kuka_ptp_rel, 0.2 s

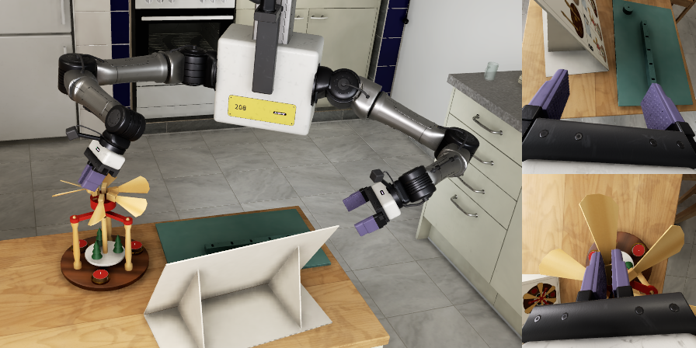R joints 98 47 -96 97 -120 92 95, 619 -328 258, 40 -41 -82, -71 -70 0, 11. L joints 36 72 -35 108 120 -57 129, 485 322 212, 27 -79 -55, -93 -35 5, 94. Torso joints 472. Base. Camera 1898 264 1101, -86 -12 -50, -18 98 9

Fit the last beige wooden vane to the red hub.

R: PTP_REL {A1 -0.30, A2 0.04, A3 -0.07, A4 0.07, A5 -0.24, A6 -0.34, A7 -0.03}
R: GRIP(6.0)
